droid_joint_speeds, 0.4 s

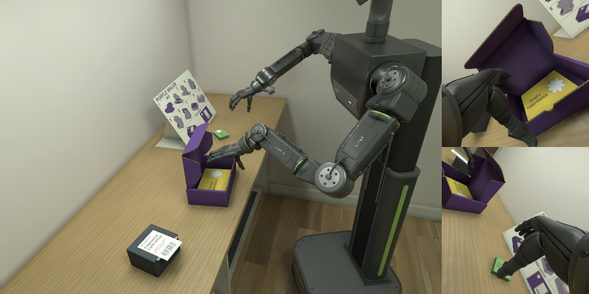R joints -61 77 32 118 40 -12 29, 439 -389 973, 35 5 -94, 89 29 35, 80, tips 12 -9 104, 17 85 105, 3 83 105, -11 84 102, -23 82 89. L joints 38 20 -61 100 4 -65 52, 552 -1 933, 25 -6 -97, -93 25 -26, 81, tips 12 26 94, 17 -104 95, 3 -105 96, -10 -105 93, -25 -101 75. Torso joints 812. Base. Camera 616 988 1629, -4 -85 -53, -99 9 -7

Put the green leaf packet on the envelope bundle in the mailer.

[0.71, -0.36, -0.41, 0.00, 0.71, -0.34, -0.98, 0.13, 0.000, 0.015, 0.005, 0.000, -0.004, 0.001, 0.000, -0.002, 0.002, 0.000, 0.000, 0.000, 0.000, 0.000, 0.000, -0.01, 0.01, 0.00, 0.01, -0.02, 0.00, 0.01, 0.00, 0.000, 0.000, 0.000, 0.000, 0.000, 0.000, 0.000, 0.000, 0.000, 0.000, 0.000, 0.000, 0.000, 0.000, 0.000, 0.000, 0.000, 0.000, 0.000]
